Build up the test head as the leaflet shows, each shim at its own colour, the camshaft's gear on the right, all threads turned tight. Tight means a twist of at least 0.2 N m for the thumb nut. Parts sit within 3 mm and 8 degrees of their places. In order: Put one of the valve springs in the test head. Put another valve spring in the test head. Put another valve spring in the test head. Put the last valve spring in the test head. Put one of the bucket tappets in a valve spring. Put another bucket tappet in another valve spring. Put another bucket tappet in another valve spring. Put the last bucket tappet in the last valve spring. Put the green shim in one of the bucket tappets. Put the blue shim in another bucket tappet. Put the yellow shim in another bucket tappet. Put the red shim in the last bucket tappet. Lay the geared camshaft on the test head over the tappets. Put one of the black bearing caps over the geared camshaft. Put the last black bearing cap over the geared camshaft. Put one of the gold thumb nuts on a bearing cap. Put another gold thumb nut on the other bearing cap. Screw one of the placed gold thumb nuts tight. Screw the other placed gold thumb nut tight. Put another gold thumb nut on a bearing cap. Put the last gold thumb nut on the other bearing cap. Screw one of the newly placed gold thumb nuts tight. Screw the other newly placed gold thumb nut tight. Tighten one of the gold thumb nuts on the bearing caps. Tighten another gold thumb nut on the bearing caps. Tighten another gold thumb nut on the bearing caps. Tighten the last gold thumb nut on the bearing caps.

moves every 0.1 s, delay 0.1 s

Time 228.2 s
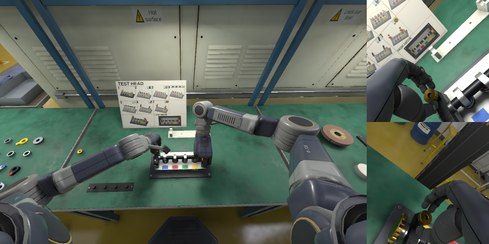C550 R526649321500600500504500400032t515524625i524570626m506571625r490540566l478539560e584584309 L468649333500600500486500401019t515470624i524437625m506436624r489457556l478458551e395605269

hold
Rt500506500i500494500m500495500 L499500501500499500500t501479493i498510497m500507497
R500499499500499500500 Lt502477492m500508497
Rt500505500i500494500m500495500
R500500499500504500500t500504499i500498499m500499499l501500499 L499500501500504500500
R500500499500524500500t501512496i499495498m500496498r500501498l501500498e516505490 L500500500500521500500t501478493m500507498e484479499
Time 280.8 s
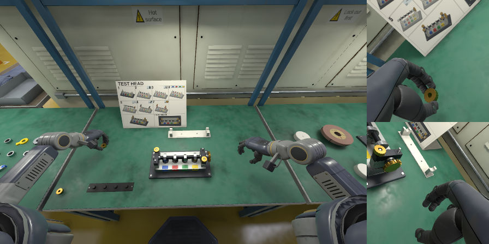C550 R572642321501600500447501585040t515519624i523574625m507574625r490540566l478540560e620597229 L399655341499600500484500401019t515471624i524437625m506437625r490459557l478459551e383598239

L554486496500501499500i498507498r500499499e503504512
L554487496t502487497e503505516
L554488496t501488497m500505498r500499500e506508520
L554488496500501500500i499507498e508510524
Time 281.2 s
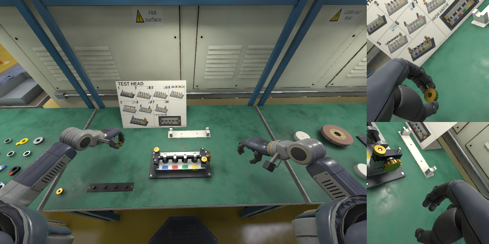C550 R572642321501600500447501585040t515519624i523574625m507574625r490540566l478540560e620597229 L426649340500600500482500402019t516471624i524437626m506437625r490457556l478458551e385601245

L553488496t501489497e510509529
L554489496i499506498e513509532
L554489496500501499500m499504498e517508536
L554490496e519508538
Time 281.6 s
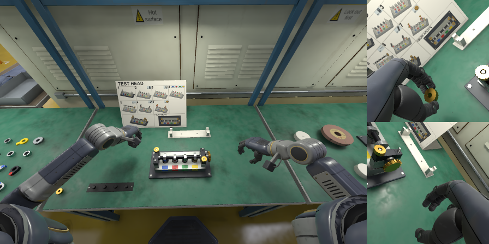C550 R572642320501600500447501585040t515519624i523574625m507574625r490540566l478540560e620597229 L446644339499600500482500402019t515471624i524437626m507437625r490457556l478458551e389604255

L554491496500501500500e523507541
L554491496t501486496i499508498m500505498e527505542
L554492496500501500500t501485495m500506498e531503542
L554494496t501484495i499509497m500507498e535502541
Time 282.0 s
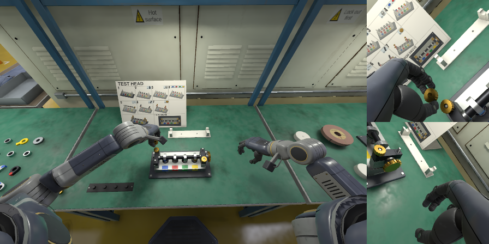C550 R572642320501600500447501585040t515519624i523574625m507574625r490540566l478540560e620597229 L470640338500600500480500402019t515471624i524437625m506437625r490457556l478458551e398607272

L554494496e539500539
L554495496t501486496e542498536
L555496496500501499500e544496532
L555499495e546496528
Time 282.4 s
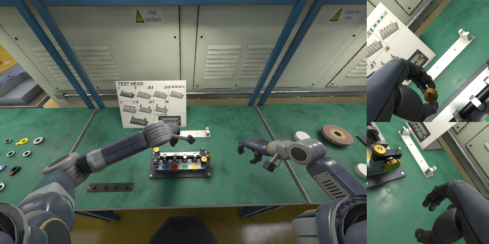C550 R572642320501600500447501585040t515519624i523574625m507574625r490540566l478540560e619597229 L496638336500600500480500402018t515470624i524437625m506437625r490457556l478458551e419607293

L553502495501501500500e546496523
L549507496501502500500e543496517
L543512496e537498510
L528516497t501487497i498508498m500506498
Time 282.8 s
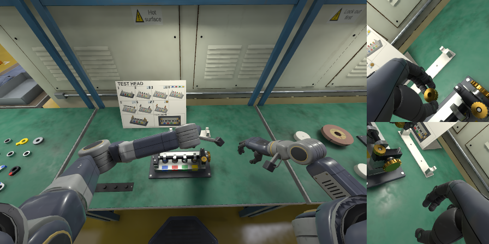C550 R572642320501600500447501585040t515519624i523574625m507574625r490540566l478540560e619597229 L519640335499600500478500403018t515470624i524437625m506437625r490457556l478458551e438605301

L514516498
L504510498
Lt501487496m500505498
Lt501489497i499507498m500504498
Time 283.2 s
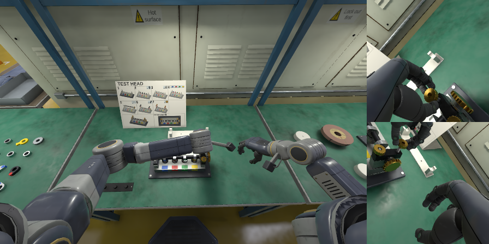C550 R572642320501600500447501585040t515519624i523574625m507574625r490540566l478540560e619597229 L525646335500600500478500403019t515471624i524437626m506437625r490457556l478458551e441606300

Lt501491498i499506499
Lm500503499
hold
L498499499t501491498i500505498
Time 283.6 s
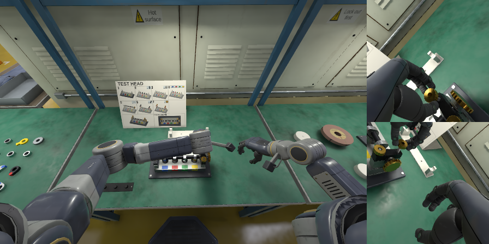C550 R572642320501600500447500585040t515519624i523574625m507574625r490540566l478540560e619597229 L525646335500600500478500403019t515471624i524437626m506437625r490457556l478458551e441606300

Lt500493498l501500501
L498499499t500494498i500504498m501502499r500500501l501501501
Li499504499r500501502l501501502
Lt501490498i499505499m500504499
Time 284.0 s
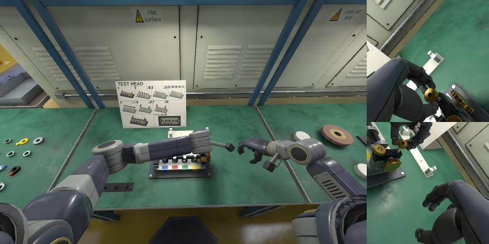C550 R572642320501600500447500585040t515519624i523574625m507574625r490540566l478540560e619597229 L525646335500600500478500403020t515472624i524437625m506436625r490457557l479459551e441606300

Lt502485496i498508498m500506498
L499501500t502482495i498510497m499508497r500499499l500500499
L499503500t502485495i498509497m500507497r500499498l500499499
L499504499t502487496l500499499
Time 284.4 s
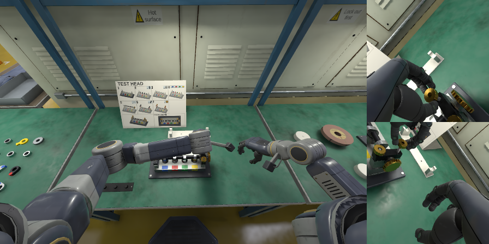C550 R572642320501600500447500585040t515519624i523574625m507574625r490540566l478540560e619597229 L525646335500600500478500403019t515470624i524437626m506437625r490457557l479459552e441607300

L499505499t502488497i499508498m500506498
L499505499t501487497
L499505499t501486496
L499505499t501487497i499506498m500504499
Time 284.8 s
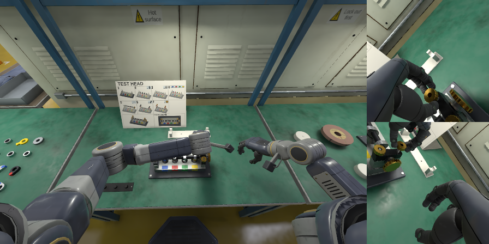C550 R572642320501600500447500585040t515519624i523574625m507574625r490540566l478540560e619597229 L525648335500600500477500403019t515471624i524437626m506437625r490457556l478458551e441608299

Lt501489497
L499500500500500500500t501490498i499505499m500503499
Lt501491498i499504499m500502499
Lt501492498
Rt500502500m500498500 Lt501493498i499503499
R496500500500495500500t500505499 Lt500497500i500502500m500501500
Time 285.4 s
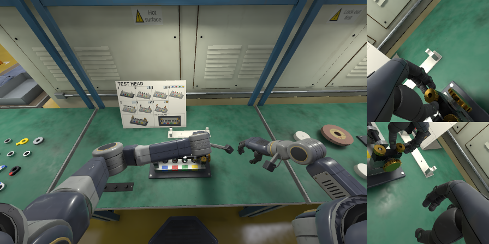C550 R572642320501600500447500585040t515519624i523574625m507574625r490540566l478540560e619597229 L525649335500600500477500403020t515472624i524437626m506437625r490457556l478458551e441608299

R491500502500487500500t500502500m500499500 Lt500500501i500499500m500499500
R486500503500479500500t500504499i500499500m500498499 Lt500501500i500498500m500498500
R482500505500473500500t500499500i500498500m499500500 Lt500499500i500501500m500501500
R480501506500469500500 L498494499t500500499i500499500m500499500
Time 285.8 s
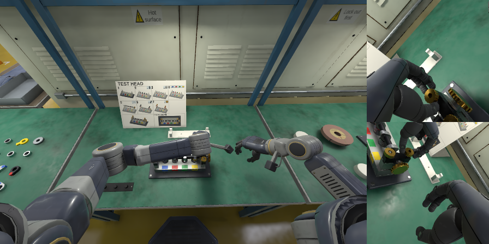C550 R568643322500600500429501570034t515523624i523574625m507572625r490540566l478540560e621595238 L525650335500600500478500403023t515474625i524436626m506436625r490457556l478458551e440608299

R479501505500468500500m500501501 L497484499500501500500t500503499i500497500m500496500
R479500505500468500500 L490479497500503500500t500510499i500487499m500489500r500502504l500500502e490492504
R480500505501469500500 L480481494500504500500t500508500i499490500r500501504l501502505e479494501
R480501505501469501500 L467486490500506500500t500504500r500503504l500501503e466500492
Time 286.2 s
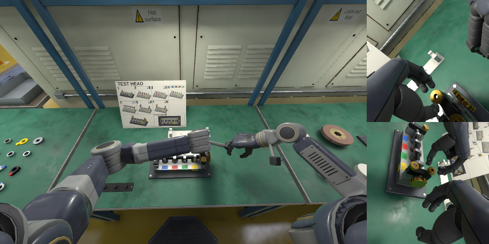C550 R559643324501600500404501529036t515522624i523572625m506573626r490540566l478540560e621594254 L522643334500600500475500403036t515480624i524428625m506429625r490458559l478458553e436606300

R479501505500468500500 L455490488500507500500r500501505l500502504e455504483
R479500505500468500500 L450495487500508500500t500499500i500501500r500501505l500501504e449505475
R479500505500469500500 L448499487500508500500r500499503l501501503e448504469
R480501506500469500500 L449501486499508500500r500500502e449501464
